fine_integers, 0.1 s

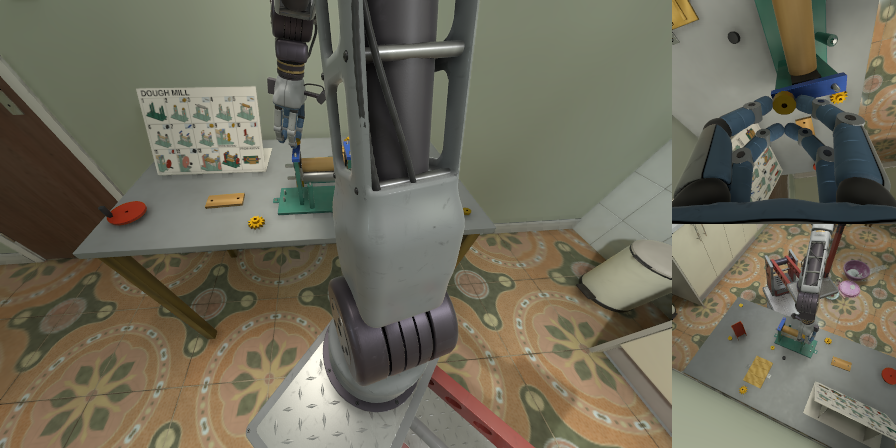R 760 -256 193, 15 9 -98, -50 87 0, 23, tips 18 -19 146, 18 20 147, -18 7 147, -18 -7 147. Base. Head -51 47. Camera 291 128 480, 43 -53 -73, -78 -62 0
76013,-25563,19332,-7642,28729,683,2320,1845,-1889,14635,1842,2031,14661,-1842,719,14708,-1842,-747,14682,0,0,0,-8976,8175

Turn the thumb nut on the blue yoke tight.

76075,-25813,19332,-5360,29214,484,1693,1845,-1589,14535,1842,1531,14461,-1842,219,14408,-1842,-347,14382,3,0,4,-8947,8174
